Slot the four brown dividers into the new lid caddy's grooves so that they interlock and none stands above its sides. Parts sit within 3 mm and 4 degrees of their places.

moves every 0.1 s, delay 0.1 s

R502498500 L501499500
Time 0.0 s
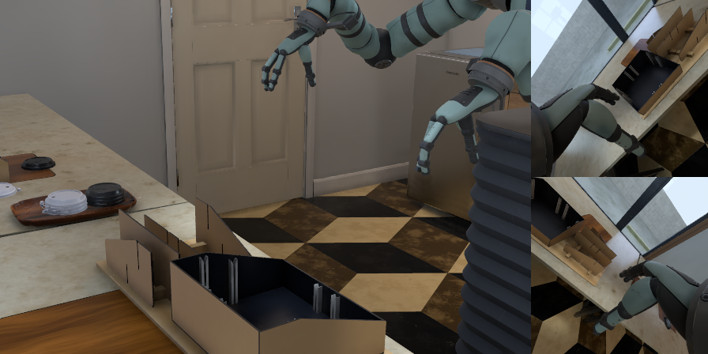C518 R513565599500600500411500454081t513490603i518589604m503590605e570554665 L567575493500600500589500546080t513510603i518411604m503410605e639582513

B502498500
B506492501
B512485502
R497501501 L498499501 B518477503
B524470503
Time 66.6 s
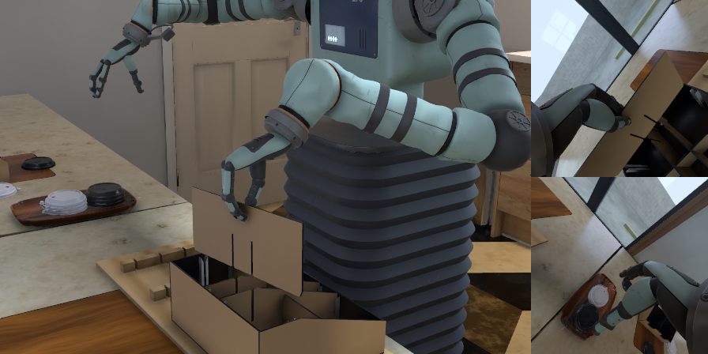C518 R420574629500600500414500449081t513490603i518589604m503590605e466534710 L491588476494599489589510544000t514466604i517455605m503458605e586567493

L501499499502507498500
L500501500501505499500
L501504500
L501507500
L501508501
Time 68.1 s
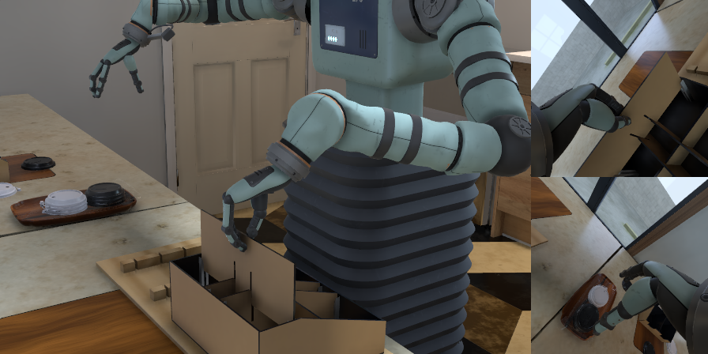C518 R420574629500600500414500449081t513490603i518589604m503590605e466534710 L492600476493600497594507535000t514466604i517455605m503458605e588569495

L501523500
L501523501
L502523500
L501521500
L501516501
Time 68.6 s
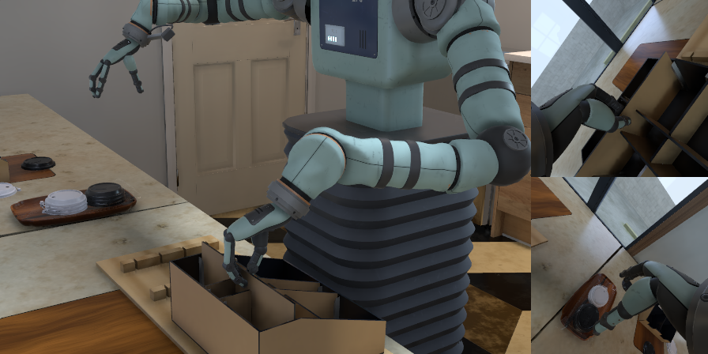C518 R420574629500600500414500449081t513490603i518589604m503590605e466534710 L492614475493600497594507535000t514466604i517455605m503458605e589574500

L501510501
L501504501
hold
hold
L501499500
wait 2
Lt501491497i500505498m500503498
Lt500501500i500501500m500501500
L501498500i500499500m500499500
L501497500t500502500i500498500m500498500
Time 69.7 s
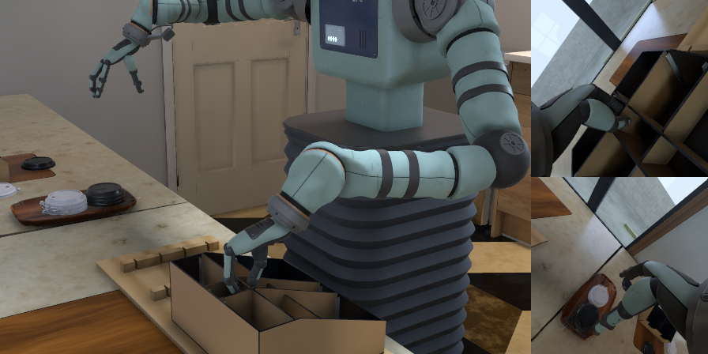C518 R420574629500600500414500449081t513490603i518589604m503590605e466534710 L492618475493600497594507535000t514467604i517454605m503457605e588576501

L501490500t500502500i500498500m500498500
L501481500t500502500i500497500m500497500
L502472501t499508500i500492500m500489500
L504466500t499513500i500486500m500485500
L510464499501500500500t499513500i500487500m500485500
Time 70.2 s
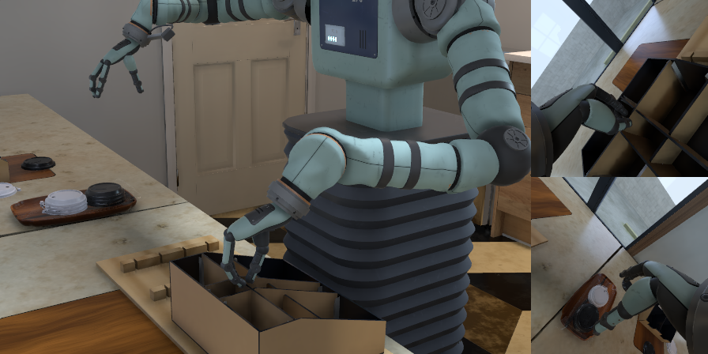C518 R420574629500600500414500449081t513490603i518589604m503590605e466534710 L492611475493600496593508535007t514471605i517450605m503453605e589573499

L519466497e515486492
L528473495e524486495
L534481494
L540486494
L543489493
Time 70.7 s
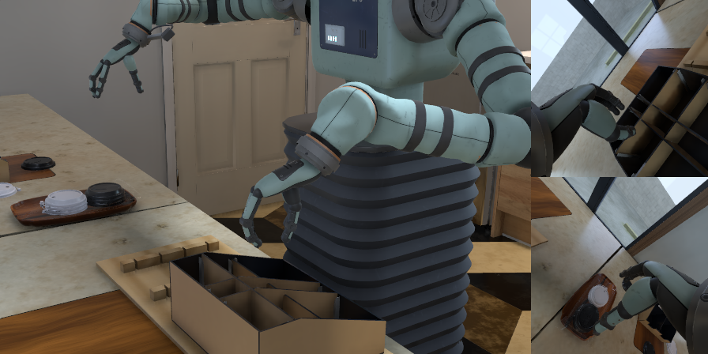C518 R420574629500600500414500449081t513490603i518589604m503590605e466534710 L503595473493600497593508535033t513483605i517437605m503438606e600565495

L540491493
L534492494
L526494496
L518495498
L510497499
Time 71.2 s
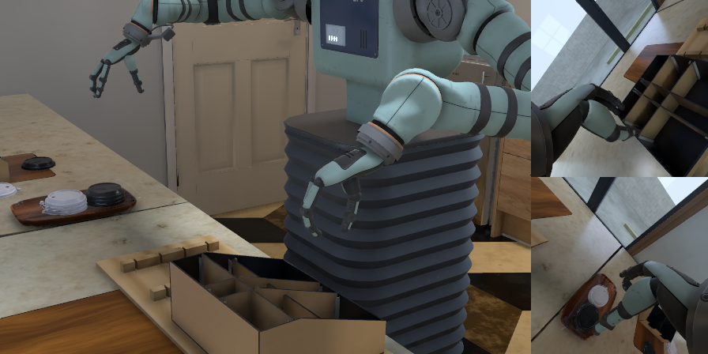C518 R420574629500600500414500449081t513490603i518589604m503590605e466534710 L522591469493600497593508535034t513484605i517437605m503438606e618556497

hold
hold
hold
hold
hold
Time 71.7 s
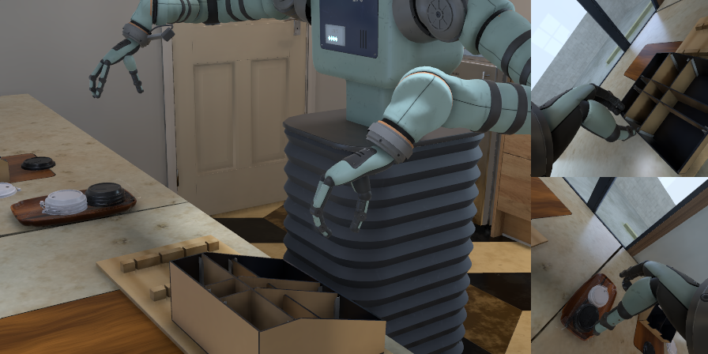C518 R420574629500600500414500449081t513490603i518589604m503590605e466534710 L525590469493600497593507535034t513484605i517437605m503438606e620555498

hold
hold
L500499501
hold
